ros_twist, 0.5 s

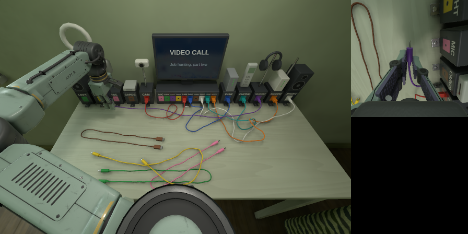R 720 299 85, 1 5 -100, 99 -16 0, 11. Base. Head 0 50. Camera 233 0 573, 65 0 -76, 0 -100 0

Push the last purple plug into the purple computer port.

twist: {linear: {x: -0.097, y: -0.210, z: 0.033}, angular: {x: -0.01, y: 0.00, z: -1.11}}
gripper: {position: 0.008}
cmd_vel: {linear: {x: 0.000, y: 0.000}, angular: {z: 0.000}}
head: {pan: 0.00, tilt: 0.00}
